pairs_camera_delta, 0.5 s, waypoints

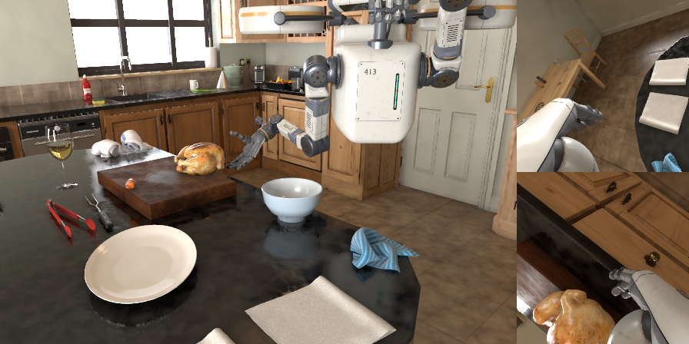R -110 -89 1614, -85 8 -52, -15 91 39, 96, tips 15 -19 120, 24 126 113, 4 111 124, -13 114 119, -32 112 97. L 249 -325 873, 2 95 31, 9 -31 95, 96, tips 15 12 123, 21 -106 124, 4 -106 125, -13 -107 122, -28 -104 102. Camera 511, -2 -95 -31

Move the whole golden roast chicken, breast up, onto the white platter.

R: position x=-72 y=+19 z=-50 rotation rx=-2.9 ry=-1.7 rz=+5.0 thumb thumb_x=+0 thumb_y=+0 thumb_z=+0 index index_x=+0 index_y=+2 index_z=-1 middle middle_x=+0 middle_y=+0 middle_z=+0 ring ring_x=+0 ring_y=+0 ring_z=+0 little little_x=+0 little_y=+0 little_z=+0 | L: position x=+0 y=+0 z=+0
